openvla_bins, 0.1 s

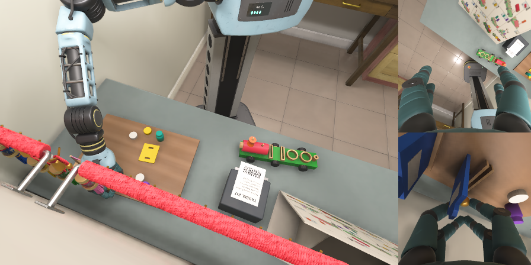R -263 167 632, 10 90 42, 93 -23 27, 11, tips 19 -13 131, 19 14 131, -19 5 130, -19 -7 130. L 516 -136 331, -3 51 86, -97 19 -14, 112, tips 19 66 131, 19 -66 131, -19 -66 131, -19 66 131. Base. Camera 1463, 3 -51 -86

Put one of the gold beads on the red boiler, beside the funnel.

130 127 125 125 117 131 0 128 128 128 128 128 128 128 128 128 128 128 128 128 128 128 128 128 128 255 128 128 128 128 128 128 128 128 128 128 128 128 128 128 128
